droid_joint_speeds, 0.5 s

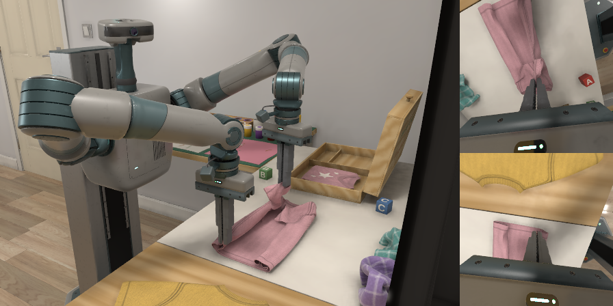R joints 123 39 -121 115 -70 72 -24, 537 -201 45, 0 0 -100, -100 0 0, 2. L joints 120 18 -109 96 -62 79 -34, 578 39 110, 0 0 -100, -97 25 0, 5. Torso joints 465. Base. Camera 980 -897 549, -49 80 -33, 85 52 -1

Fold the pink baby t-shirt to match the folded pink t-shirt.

[-0.04, -0.01, -0.01, -0.03, -0.03, -0.02, -0.01, 1.00, -0.20, -0.04, 0.00, -0.15, -0.16, -0.02, -0.47, 0.95, 0.000, 0.000, 0.000, 0.000]
